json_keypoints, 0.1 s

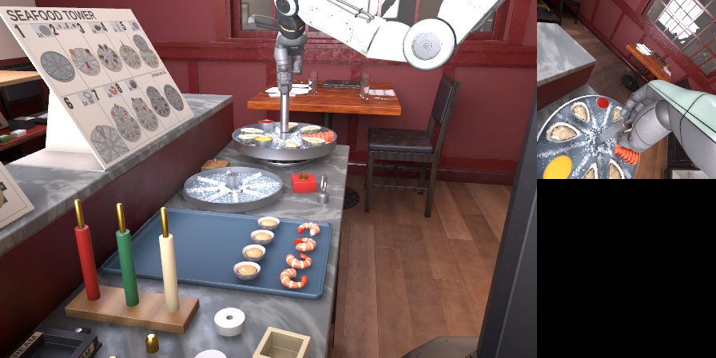R 305 -604 212, -1 0 -100, -55 -83 0, 32, tips 20 31 149, 31 82 150, 8 82 150, -13 48 80. Base. Camera 959 430 404, -47 -81 -36, -86 50 0
{"arm": {"points": [306.2, -603.9, 331.7, 319.7, -581.9, 211.6, 290.9, -625.4, 211.8], "thumb": [19.5, 30.7, 148.7], "index": [31.1, 81.7, 149.9], "middle": [7.8, 82.2, 149.9], "ring": [-13.4, 48.4, 79.6]}, "base": [0.0, 0.0, 0.000]}

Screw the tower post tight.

{"arm": {"points": [304.6, -603.0, 331.5, 311.3, -578.3, 211.4, 297.9, -628.6, 211.6], "thumb": [19.4, 30.8, 148.7], "index": [31.1, 81.0, 149.8], "middle": [7.8, 82.1, 149.9], "ring": [-13.9, 48.4, 79.3]}}
